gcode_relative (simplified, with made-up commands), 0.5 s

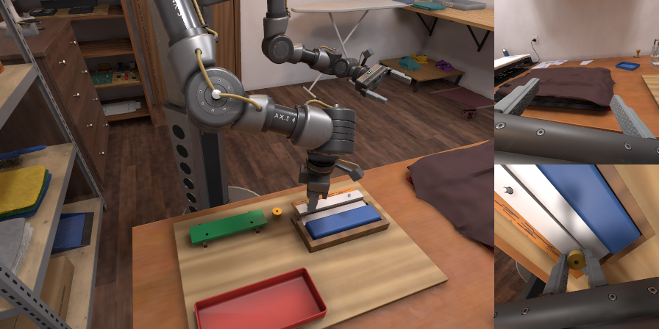R 454 -191 818, 0 0 -100, 37 -93 0, 26. L 529 296 968, 93 -36 -7, -36 -86 -37, 110. Base. Camera 580 -706 1364, -42 65 -64, 84 54 0

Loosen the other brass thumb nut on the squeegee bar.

T1 G91 G1 X-0.9 Y1.3 Z0.2 A0.0 B0.0 C64.6 S14.2
